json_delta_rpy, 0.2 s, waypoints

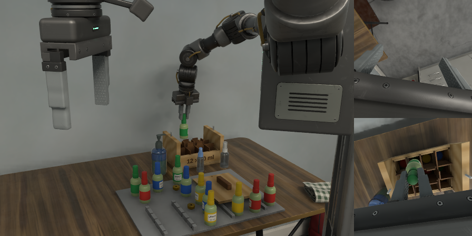R 469 -691 945, 11 -16 -98, -80 -60 1, 19. L 369 445 1300, 0 0 -100, 0 100 0, 110. Base. Camera 127 914 1441, 22 -93 -29, -97 -23 0

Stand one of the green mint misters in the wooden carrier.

{"right": {"position": {"x": 0.0, "y": 0.0, "z": -60.0}, "rotation": {"roll": -0.4, "pitch": -0.8, "yaw": 0.5}, "grip": 0.12}, "left": {"position": {"x": -1.7, "y": 0.6, "z": 0.0}}, "base": {"forward": 0.1, "left": 0.0, "turn_left": 0.0}}
